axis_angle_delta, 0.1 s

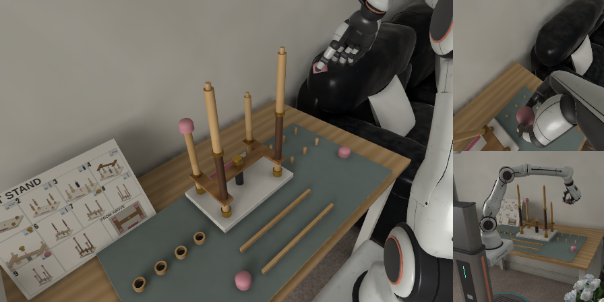R 561 -412 382, 29 57 -77, 39 -81 -45, 21, tips 21 36 176, 22 94 178, 9 64 89, -15 61 79, -31 60 72. Base. Camera 84 351 781, 62 -45 -65, -65 -76 -9

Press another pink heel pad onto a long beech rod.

position: 3.1 4.0 -0.1; rotation: 0.01 -0.58 0.81 9.3; gripper: 0.6; thumb: 0.1 1.6 -0.4; index: 0.2 -1.6 -0.4; middle: 0.0 0.0 0.0; ring: 0.0 0.0 0.0; little: 0.1 0.0 0.0
base: 0.0 0.0 0.0
